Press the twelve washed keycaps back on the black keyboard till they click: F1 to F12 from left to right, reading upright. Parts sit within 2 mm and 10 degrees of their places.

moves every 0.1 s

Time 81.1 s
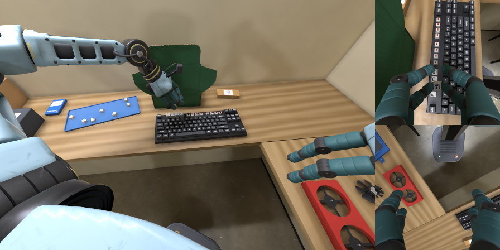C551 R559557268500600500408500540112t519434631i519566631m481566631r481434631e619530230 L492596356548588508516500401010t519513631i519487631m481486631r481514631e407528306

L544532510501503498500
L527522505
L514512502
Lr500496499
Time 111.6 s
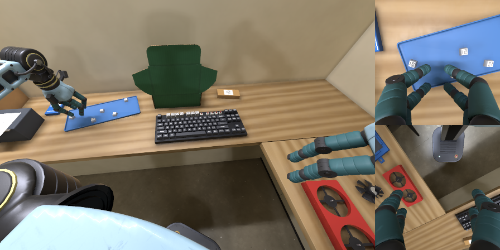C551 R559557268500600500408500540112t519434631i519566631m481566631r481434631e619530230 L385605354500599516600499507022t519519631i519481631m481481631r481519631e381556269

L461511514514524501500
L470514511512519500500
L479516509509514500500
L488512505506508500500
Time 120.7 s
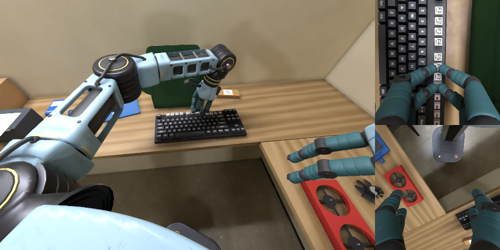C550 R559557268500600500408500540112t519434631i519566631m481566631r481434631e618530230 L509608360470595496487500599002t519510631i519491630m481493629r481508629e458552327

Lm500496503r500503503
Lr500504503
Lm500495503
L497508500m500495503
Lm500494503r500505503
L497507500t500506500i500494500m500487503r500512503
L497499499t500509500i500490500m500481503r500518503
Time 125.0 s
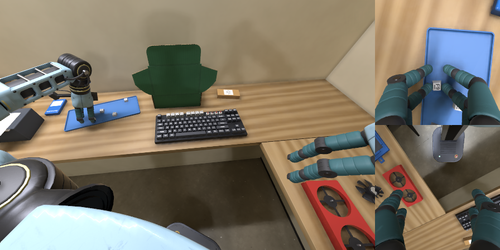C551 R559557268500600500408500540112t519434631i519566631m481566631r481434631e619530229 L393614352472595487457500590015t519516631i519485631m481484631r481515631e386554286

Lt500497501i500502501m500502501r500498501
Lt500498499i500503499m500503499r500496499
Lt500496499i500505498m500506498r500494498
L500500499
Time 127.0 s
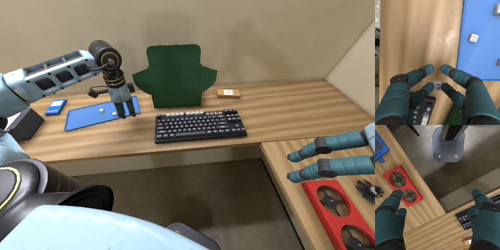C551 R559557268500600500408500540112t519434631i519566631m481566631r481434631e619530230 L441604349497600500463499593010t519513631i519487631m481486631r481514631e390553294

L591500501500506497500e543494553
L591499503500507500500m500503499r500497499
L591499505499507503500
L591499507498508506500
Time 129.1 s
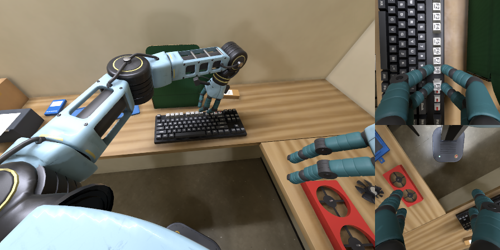C551 R559557268500600500408500540112t519434631i519566631m481566631r481434631e618530229 L517607360470595497490500599010t519513631i519487631m481486631r481514631e466551324

L498510499
L498508499t500504500i500497500m500501499r500499498
L499505499m500500499r500500499
L499503499t500503500i500497500r500501499
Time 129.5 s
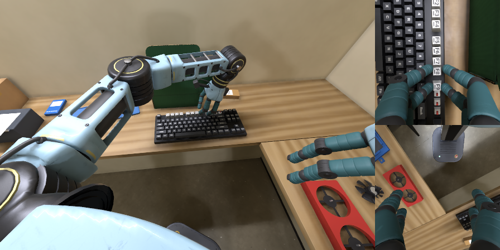C551 R559557268500600500408500540112t519434631i519566631m481566631r481434631e618530229 L517609360470595498490499600015t519516631i519485631m481485631r481514630e466552325

Lm500500499
L499500499m500500499r500501500
L499494499r500501500
L499489499m500499500r500502501
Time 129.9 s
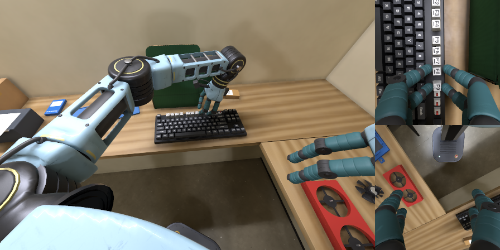C551 R559557268500600500408500540112t519434631i519566631m481566631r481434631e618530229 L517609360470595498490500600017t519517631i519484631m481485630r481515630e466552325

L498488499
L498490498t500495500i500505500m500503501r500497501
L498495498
Lt500495500r500496500
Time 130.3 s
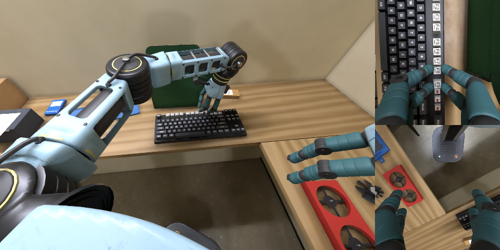C551 R559557268500600500408500540112t519434631i519566631m481566631r481434631e618530229 L517606360470595498490499600009t519512631i519487631m481487631r481513631e466551325

L498500499t500498500m500502500
L498502499t500497499i500505498m500505498r500495498
L498504499t500498500i500502500m500503500r500497500
L498506499t500497499i500504499m500504499r500496499
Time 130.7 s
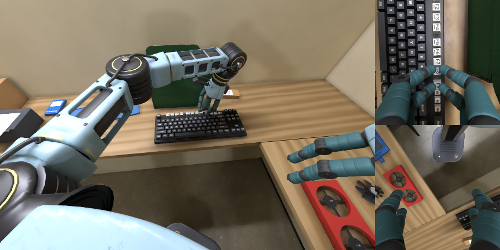C551 R559557268500600500408500540112t519434631i519566631m481566631r481434631e618530229 L516607360470595498490499600003t519510631i519490630m481490630r481509630e466551325

L497508499t500495498i500508497m500508497r500493497
L497508499t500499500i500501500m500501500r500499500
L497508499t500497499i500504498m500506498r500495498
L497509499t500498499i500502499m500503499r500497499
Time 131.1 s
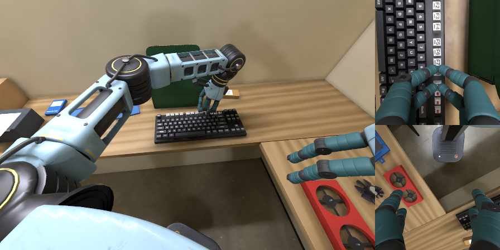C550 R559557268500600500408500540112t519434631i519566631m481566631r481434631e618530230 L516608361470595498490499600000t519507630i519493629m481493629r481508629e465552325

Lt500502501i500497502m500498502r500502502
Li500497502m500497502
Lr500502503
L498508500m500496503r500503503
hold
Lm500495503r500504503
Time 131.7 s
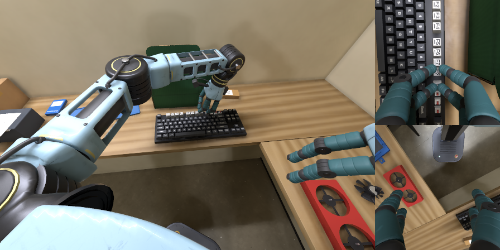C550 R559557269500600500408500540112t519434631i519566631m481566631r481434631e619530230 L516608361471596498490499599002t519509631i519491631m481493630r481508630e465552326

L498507500t500506500i500493500m500488503r500511503
L497499500t500510500i500490500m500483503r500516503
L496490499499499501500m500480503r500519503
L486486495500494499500t500505500m500483502r500521503
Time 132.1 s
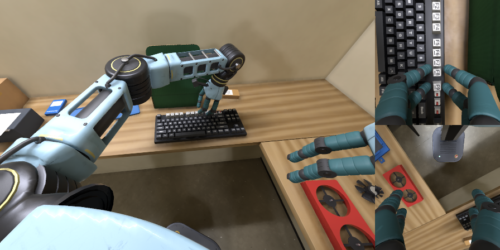C551 R559557268500600500408500540112t519434631i519566631m481566631r481434631e618530229 L516607360470595497490500599020t519518631i519482631m481478633r481520632e465552325

L473484490500487495500m500498499r500508500
L453489482502476491500m500504499r500498499e432495508
L436494476503467488500m500506499r500494499e409497502
L423499473505459486500m500504499
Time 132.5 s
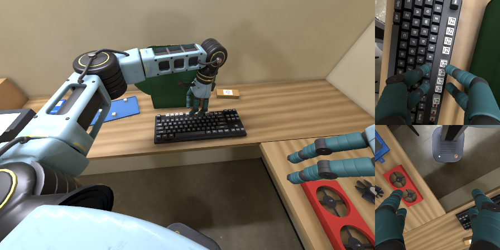C551 R559557268500600500408500540112t519434631i519566631m481566631r481434631e618530229 L503604356480598495467498594022t519519631i519481631m481479632r481522632e448550327

L417501471505456486500r500497499
L417501473506455488500
L419501474506456490500
L423501478505458493500
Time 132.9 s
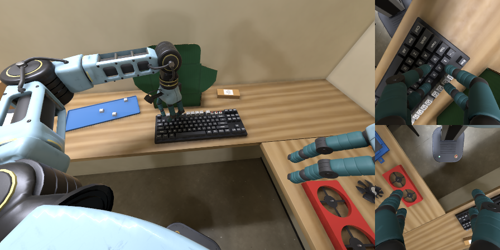C551 R559557268500600500408500540112t519434631i519566631m481566631r481434631e619530229 L479605348495600497428499570022t519519631i519481631m481480631r481519631e416551318

L426501482505461495500
L430500487503464497500
L433500492502466498500
L436500496500468500500
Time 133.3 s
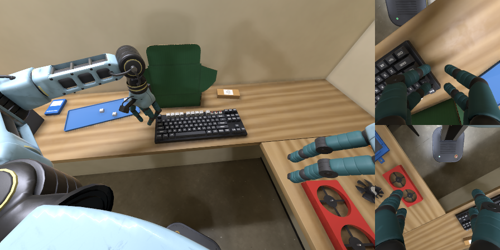C551 R559557268500600500408500540112t519434631i519566631m481566631r481434631e619530229 L458605344500600501408500538022t519519631i519481631m481481631r481519631e397553303

L438500500498471501500
L441499504496474502500
L444498508494477502500
L448498512492479502500
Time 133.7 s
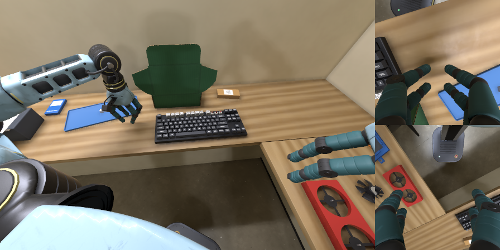C551 R559557268500600500408500540112t519434631i519566631m481566631r481434631e619530229 L441605345500600496401500512022t519519631i519481631m481481631r481519631e389554292

L450498515490482501500
L453501519488484501500
L456504522486487501500
L462508523486490501500
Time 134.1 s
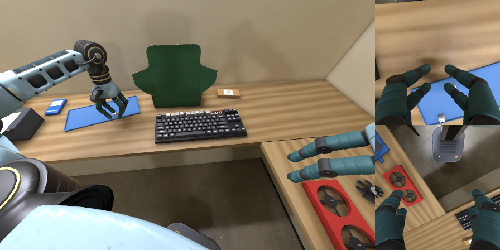C551 R559557268500600500408500540112t519434631i519566631m481566631r481434631e619530229 L426605351501599483400500495022t519519631i519481631m481481631r481519631e389554292

L468511522486493500500
L476514519488496500500
L483515515491498500500
L490512509
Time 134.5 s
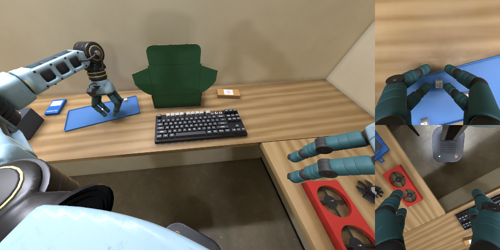C551 R559557268500600500408500540112t519434631i519566631m481566631r481434631e619530229 L418609356503595470401500490022t519519631i519481631m481481631r481519631e394554298

hold
hold
hold
hold
hold
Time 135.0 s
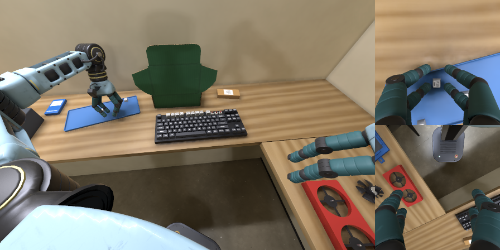C551 R559557268500600500408500540112t519434631i519566631m481566631r481434631e619530229 L417611357503595470401500490022t519519631i519481631m481481631r481519631e395555300

L501505498500500500500i500501500
L502510498t500496499i500506498m500506498r500495499
L502512497t500498500i500502500m500502500r500498500
L501509498t500497499i500505499m500505499r500496499
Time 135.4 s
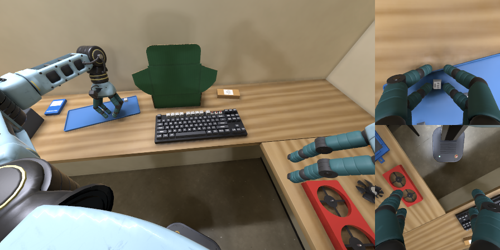C551 R559557268500600500408500540112t519434631i519566631m481566631r481434631e619530229 L418613357503595470401500490017t519517631i519484630m481483630r481517631e395555300

L501505498500499500500t500497501i500503501m500503501r500497501
Lt500498499i500503499m500502499r500497499
Lt500496499i500505498m500505498r500494498
L501500499500500500500t500499500i500502500m500501500r500498500
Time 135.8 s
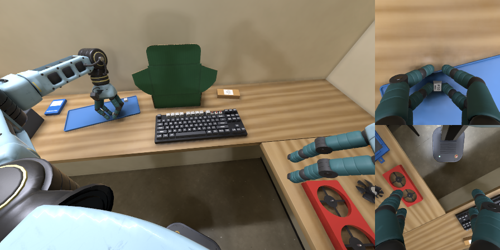C551 R559557268500600500408500540112t519434631i519566631m481566631r481434631e619530229 L418614357503595469401500489012t519515630i519487630m481486630r481515631e395555300

Lt500497500i500505499m500506499r500495499
hold
Lt500497499r500494498
L500499498t500501501i500496502m500500501r500499501
L500495498t500502501i500495502
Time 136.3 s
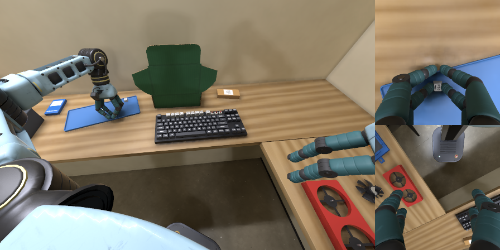C551 R559557268500600500408500540112t519434631i519566631m481566631r481434631e619530229 L418614357503595469401500489004t519511630i519491630m481487631r481514631e395555301

L500490498
L500483499
L501477498
L505476494502500500500r500498499
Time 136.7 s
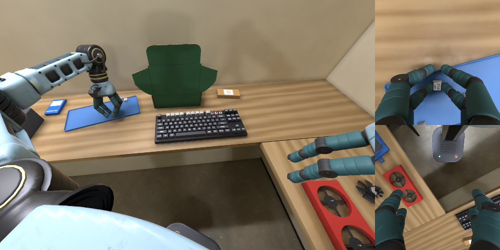C551 R559557268500600500408500540112t519434631i519566631m481566631r481434631e619530229 L418611357503595469401500489010t519513631i519487631m481485632r481514632e395555300

L511478489505501501500m500502499
L519480483509503501500
L528483478513505501500r500498499
L536488474515507500500m500502499
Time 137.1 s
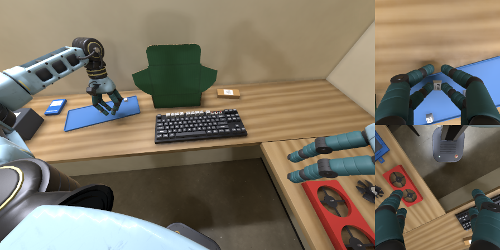C551 R559557268500600500408500540112t519434631i519566631m481566631r481434631e619530229 L422605354501597477400499491010t519513631i519487631m481486631r481514631e392554296

L542494473515509500500
L547498475514512499500m500503499
L551500478512514499500
L554501481509517498500
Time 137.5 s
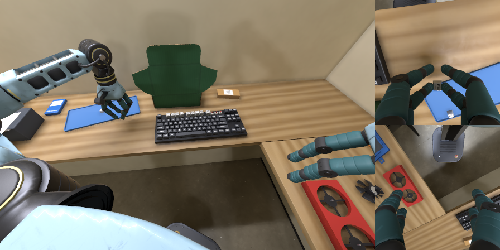C550 R559557268500600500408500540112t519434631i519566631m481566631r481434631e619530230 L435603348499600492400499502010t519513631i519487631m481486631r481514631e389554292

L557501485507520498500r500497499
Re500500501 L560500489505522498500e517497526
L562500492503525498500m500503499e525495532
L565499496501527499500
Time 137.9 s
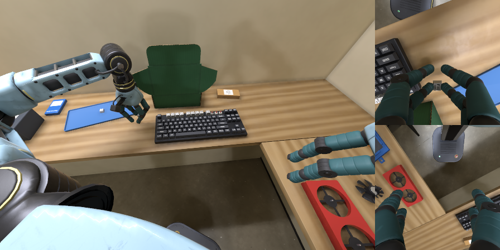C551 R559557268500600500408500540112t519434631i519566631m481566631r481434631e619530230 L450604345499600499402499520010t519513631i519487631m481486631r481514631e393553298

L567499500499530500500
L570499505497532501500
L573499509496535502500m500504499
L577498513494537504500
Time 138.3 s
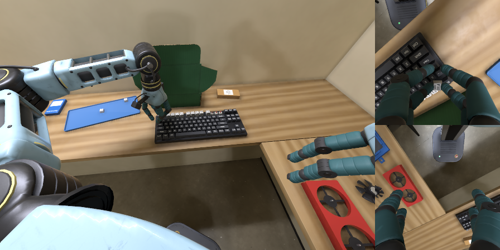C551 R559557268500600500408500540112t519434631i519566631m481566631r481434631e619530230 L473604346498600497415499553010t519513631i519487631m481486631r481514631e407552312

L581498516493540506500
L586497520493542509500r500496499
L588498523493544511500
L585500524494543512500
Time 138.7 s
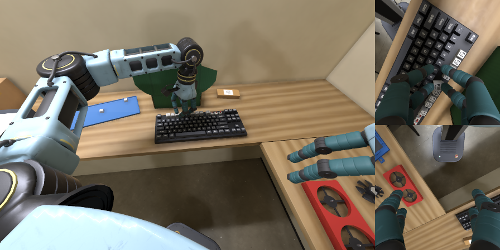C551 R559557268500600500408500540112t519434631i519566631m481566631r481434631e619530229 L494603351489599492440500580010t519513631i519487631m481486631r481514631e435550325

L578503522495539512500
L563506518497532511500
L547507513499525509500
L528506507
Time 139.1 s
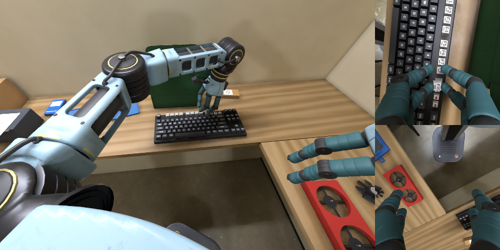C551 R559557268500600500408500540112t519434631i519566631m481566631r481434631e618530229 L518604359472596493479501598010t519513631i519487631m481486631r481514631e467550324

L514503503501509502500r500496498
hold
hold
hold
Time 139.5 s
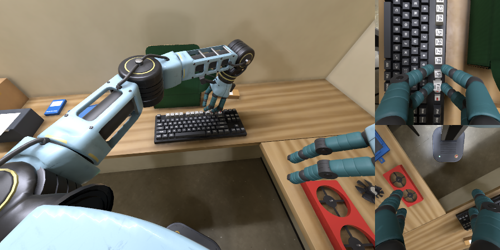C551 R559557268500600500408500540112t519434631i519566631m481566631r481434631e618530229 L522605361469595496486500599010t519513631i519487631m481486631r481513631e473551322

hold
Lr500496499
hold
L497500499m500504498
L496500499
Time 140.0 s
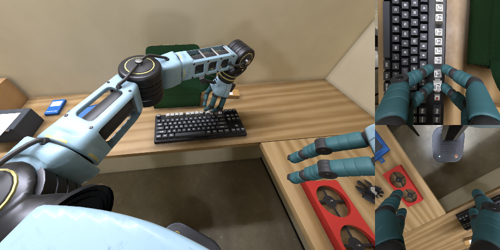C551 R559557268500600500408500540112t519434631i519566631m481566631r481434631e618530229 L522605361470595496487500599010t519513631i519487631m481486631r481514631e473551322

hold
hold
Lm500504499
hold
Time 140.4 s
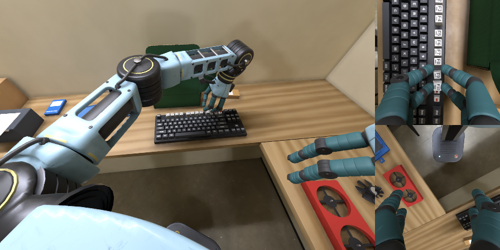C551 R559557268500600500408500540112t519434631i519566631m481566631r481434631e618530229 L521605361470595496487500599010t519513631i519487631m481487631r481514631e472551322

Lr500495499
hold
L498500499m500505499
L499503499
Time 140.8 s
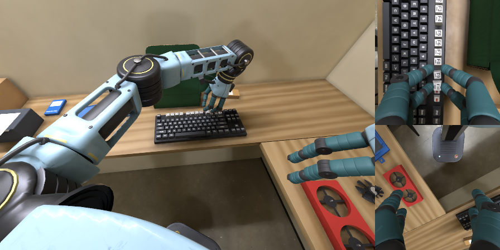C551 R559557268500600500408500540112t519434631i519566631m481566631r481434631e618530229 L521605361470595496487500599010t519513631i519487631m481486631r481513631e472551322

L499506499
L499508499
L499509499m500505498
L499507499
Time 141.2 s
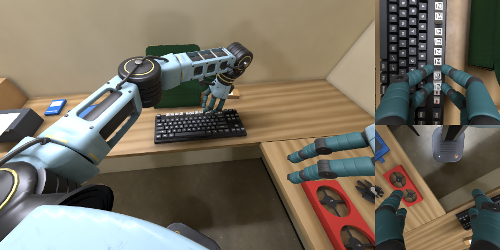C551 R559557268500600500408500540112t519434631i519566631m481566631r481434631e618530229 L521608361470595496487500599010t519513631i519487631m481486631r481513632e473552322

L499506499t500503500i500497500m500501498r500499498
Lr500500498
Lt500503500i500497500m500500498
L498501499m500500499r500500499
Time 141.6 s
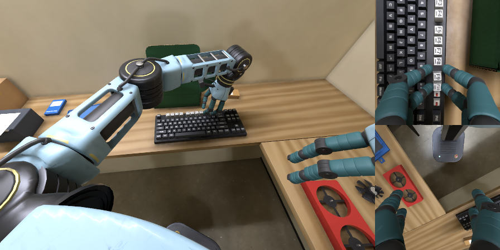C551 R559557268500600500408500540112t519434631i519566631m481566631r481434631e618530229 L521609361470595496487500599016t519516631i519484631m481486630r481514630e473553322

L498498499r500501499
L498492499m500499500r500501500
L499488499r500501501
L499488498m500499501r500502501
